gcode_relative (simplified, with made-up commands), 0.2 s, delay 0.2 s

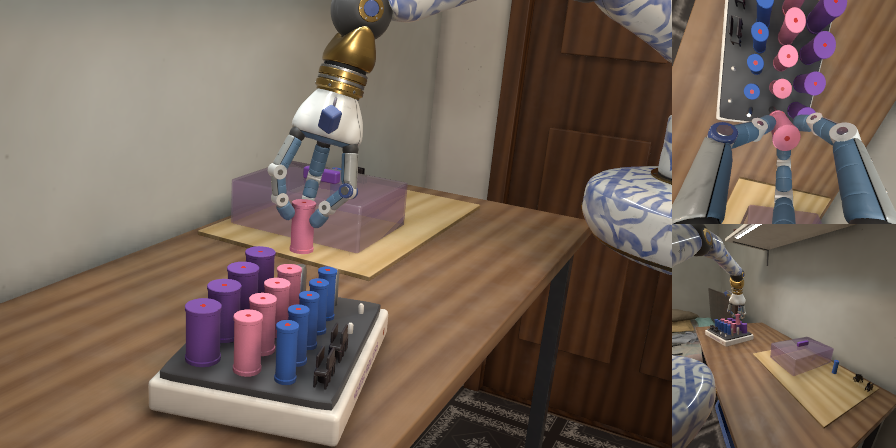R 461 569 167, 9 29 -95, 100 -4 8, 24, tips 0 -19 146, 18 10 146, -18 10 146. Base. Camera -3 1322 445, 46 -83 -31, -86 -50 6

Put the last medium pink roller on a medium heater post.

G91 G1 X0.1 Y1.1 Z-13.4 A-1.0 B-0.5 C0.0 S9.3
